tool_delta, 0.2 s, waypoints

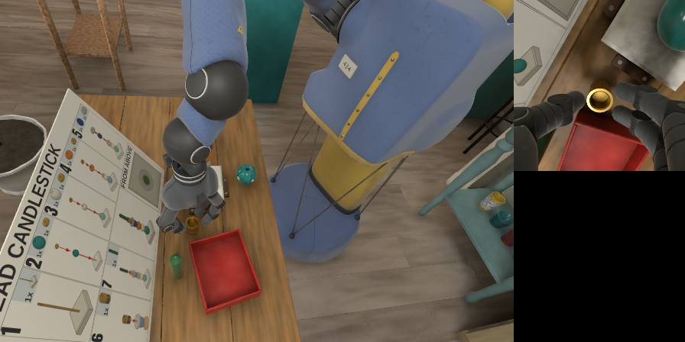R -52 611 312, 0 100 -1, 79 0 61, 33, tips 0 -28 177, 15 27 178, -15 27 178. Camera 663, 12 79 60, 99 -16 0

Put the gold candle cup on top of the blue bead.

R500500512500500500495t500503499i500497499m500497499
